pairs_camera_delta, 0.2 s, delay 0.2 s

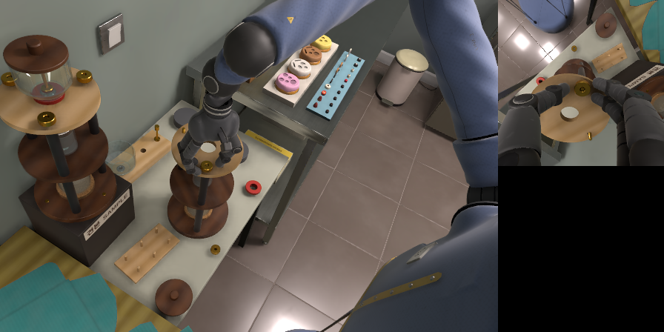R -100 -8 919, -19 61 77, -93 14 -34, 39, tips 0 -31 177, 15 30 178, -15 30 178. Camera 1816, 18 -61 -77

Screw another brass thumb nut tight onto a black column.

position x=+8 y=-32 z=-32 rotation rx=+0.5 ry=-1.6 rz=-2.2 grip=-1 thumb thumb_x=+0 thumb_y=+0 thumb_z=+0 index index_x=+0 index_y=+0 index_z=+0 middle middle_x=+0 middle_y=+0 middle_z=+0
